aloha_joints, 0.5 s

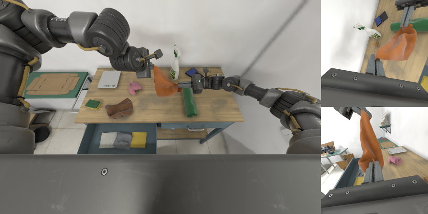R joints 59 44 -80 85 -18 44 48, 558 -116 1097, 2 99 -12, 100 -1 6, 4. L joints 100 19 -90 123 -77 -38 97, 559 41 1226, 68 -31 -66, -71 -7 -70, 2. Torso joints 893. Base. Head 0 59. Camera 119 -1 1574, 52 0 -86, 0 -100 0
[1.750, 0.337, -1.573, 2.143, -1.345, -0.655, 1.700, 0.02, 1.022, 0.763, -1.397, 1.480, -0.317, 0.763, 0.846, 0.03, 0.893, 0.000, 0.000, 0.000, -0.001, 1.028]

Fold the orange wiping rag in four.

[1.935, 0.222, -1.720, 2.115, -1.360, -0.537, 1.825, 0.00, 0.977, 0.690, -1.403, 1.369, -0.299, 0.849, 0.851, 0.24, 0.893, 0.000, 0.000, 0.000, -0.001, 1.028]
